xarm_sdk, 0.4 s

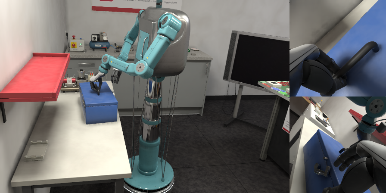R 267 -98 172, 22 30 -93, 53 77 37, 51, tips 15 14 124, 22 80 126, 4 80 125. L 417 27 158, -18 0 -98, -98 5 18, 0, tips 15 -41 123, 21 -50 124, 5 -46 123. Base. Camera 650 1617 768, -31 -87 -37, -95 31 6
right.set_servo_cartesian([267.5, -97.6, 172.2, 158.3, 0.5, 145.3])
right.set_gripper_position(449)
right.move_thumb(14.9, 14.0, 124.4)
right.move_index(21.6, 79.6, 125.6)
right.move_middle(3.9, 79.8, 125.1)
left.set_servo_cartesian([416.9, 26.7, 158.4, 169.7, -0.3, -93.0])
left.set_gripper_position(0)
left.move_thumb(15.3, -41.2, 122.9)
left.move_index(21.1, -49.8, 124.4)
left.move_middle(5.4, -46.0, 122.5)
base.move(0.0, 0.0, 0.0)

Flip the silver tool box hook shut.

right.set_servo_cartesian([262.3, -78.5, 168.6, 158.9, 5.0, 151.8])
right.set_gripper_position(708)
right.move_thumb(14.9, -1.2, 124.4)
right.move_index(21.6, 93.6, 125.6)
right.move_middle(3.9, 93.8, 125.1)
left.set_servo_cartesian([417.3, 26.6, 157.8, 169.6, -0.2, -93.2])
left.move_thumb(18.0, -67.0, 110.4)
left.move_index(19.5, -31.1, 114.6)
left.move_middle(5.2, -40.6, 119.5)
base.move(-0.1, -0.1, 0.0)
